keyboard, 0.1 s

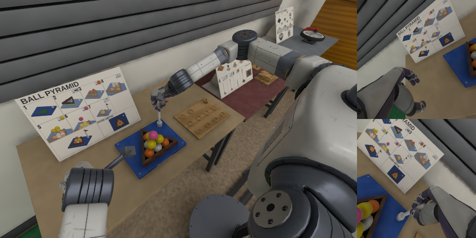R -63 552 571, -2 100 -1, -79 -1 61, 0, tips 19 41 123, 21 57 124, 3 54 119, -10 40 65, -22 39 59. L -214 497 179, 0 100 1, 80 1 -60, 50, tips 15 -14 124, 23 -79 125, 6 -79 125, -10 -40 66, -21 -39 60. Base. Camera 691, 4 74 67, 100 -6 0

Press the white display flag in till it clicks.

R> d1 r5 w1
